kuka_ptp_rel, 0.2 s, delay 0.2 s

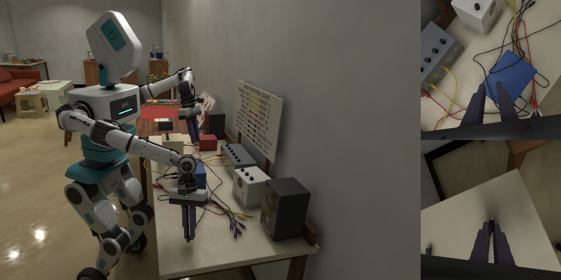R joints 95 26 -121 47 99 -68 109, 653 -349 41, 14 -21 -97, -99 -6 -13, 11. L joints 117 27 -103 100 101 -78 61, 492 75 228, 26 -5 -97, -19 -98 0, 23. Torso joints 321. Base. Camera 953 -1030 696, -31 88 -36, 94 34 4

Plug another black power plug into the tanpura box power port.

R: PTP_REL {A1 5.82, A2 0.31, A3 0.83, A4 5.94, A5 -0.27, A6 -3.71, A7 -3.60}
R: GRIP(0.0)
L: PTP_REL {A1 -0.05, A2 -0.05, A3 -0.02, A4 -0.08, A5 -0.01, A6 0.02, A7 -0.03}
